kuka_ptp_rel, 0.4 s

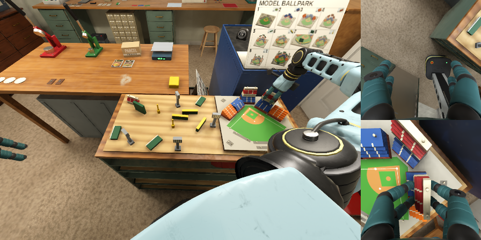R joints 59 99 -78 63 108 -71 41, 304 -707 97, 10 2 -99, 18 -98 0, 22, tips 18 -19 130, 19 20 131, -19 20 131, -19 -18 131. L joints 72 58 -50 101 -95 115 -52, 467 306 248, 0 0 -100, 0 -100 0, 112, tips 19 66 131, 19 -66 131, -19 -66 131, -19 66 131. Torso joints 688. Base. Head -32 53. Camera 116 -41 580, 51 -32 -80, -53 -85 0

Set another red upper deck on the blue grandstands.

R: PTP_REL {A1 -0.85, A2 -0.49, A3 -1.45, A4 0.05, A5 0.64, A6 2.57, A7 -0.01}
R: GRIP(7.0)
